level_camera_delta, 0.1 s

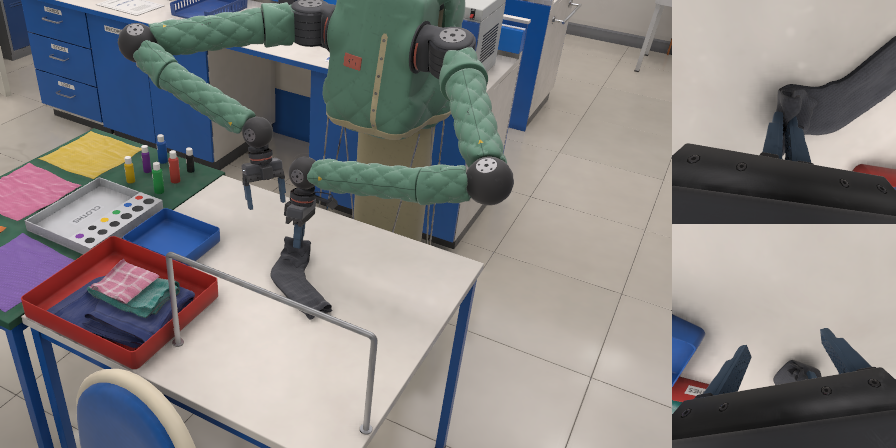R -159 1146 1812, 13 96 -26, 90 0 43, 91. L -60 1190 1671, -7 98 -20, -33 -21 -92, 5. Base. Camera 1242, 2 56 83, 100 -4 0

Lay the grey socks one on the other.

R500500500 L497491493513501496495 B500500500
